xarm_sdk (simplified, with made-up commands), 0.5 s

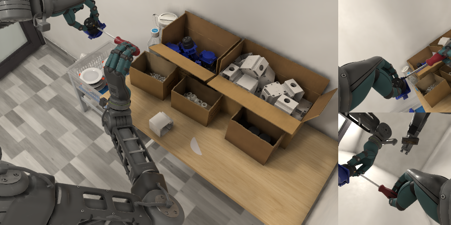R 509 -69 1013, 88 16 45, -46 4 89, 18, tips 15 31 123, 20 64 125, 4 64 125, -12 62 121. L 509 91 1031, 41 -2 -91, -91 3 -41, 27, tips 15 -25 124, 24 -67 125, 6 -67 125, -11 -44 56. Base. Camera 91 -573 1579, 46 39 -80, 65 -76 0
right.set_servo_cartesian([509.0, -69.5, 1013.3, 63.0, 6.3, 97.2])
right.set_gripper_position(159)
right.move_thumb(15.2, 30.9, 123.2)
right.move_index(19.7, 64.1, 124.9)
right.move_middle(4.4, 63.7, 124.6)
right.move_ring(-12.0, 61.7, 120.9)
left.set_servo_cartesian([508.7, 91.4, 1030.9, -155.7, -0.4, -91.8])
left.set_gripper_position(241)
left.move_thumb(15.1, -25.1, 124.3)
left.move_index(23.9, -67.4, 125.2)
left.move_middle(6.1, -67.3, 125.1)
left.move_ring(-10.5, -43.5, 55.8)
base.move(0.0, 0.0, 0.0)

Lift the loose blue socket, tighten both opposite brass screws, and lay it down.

right.set_servo_cartesian([508.4, -61.1, 1013.6, 63.0, 6.2, 97.2])
right.set_gripper_position(28)
right.move_thumb(15.8, 58.9, 111.2)
right.move_index(19.7, 45.9, 118.0)
right.move_middle(4.4, 56.7, 121.6)
right.move_ring(-12.2, 57.6, 119.3)
left.set_servo_cartesian([508.8, 91.4, 1031.2, -155.7, -0.3, -92.2])
left.set_gripper_position(108)
left.move_thumb(17.1, -45.9, 118.3)
left.move_index(22.5, -56.8, 122.5)
left.move_middle(5.9, -58.2, 122.0)
left.move_ring(-10.5, -43.6, 55.9)
base.move(-0.1, 0.0, 0.0)
